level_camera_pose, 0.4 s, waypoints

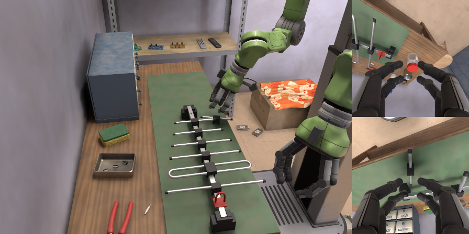R 144 589 897, -39 92 6, -15 0 -99, 30, tips 18 -23 147, 18 23 146, -18 22 146, -18 -23 147. L 245 474 416, -34 91 -25, 59 0 -81, 30, tips 19 23 147, 18 -23 146, -18 -22 146, -18 22 146. Base. Camera 683, 0 58 81, 100 1 0
R536647474461592506485500401030t500500500i500500500m500500500r500500500 L561619354466591475559500419030t500500500i500500500m500500500r500500500 B500500500

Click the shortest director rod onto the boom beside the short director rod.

R534659474461592506485500401030i500501500r500501499
